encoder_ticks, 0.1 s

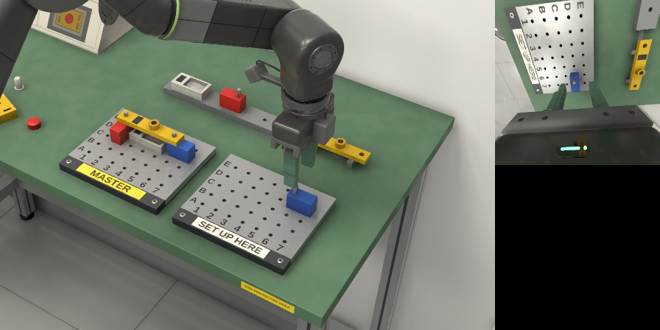R joints 4 50 62 -1 68 61, 667 -109 990, 0 -2 -100, 90 44 -1, 44. Torso joints 500. Base. Camera 96 -817 1836, 41 61 -68, 84 -54 2
2090,2615,2758,2037,2817,2739,44,500,0,0,2048

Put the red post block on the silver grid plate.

2048,2617,2753,2036,2823,2781,44,500,0,0,2048
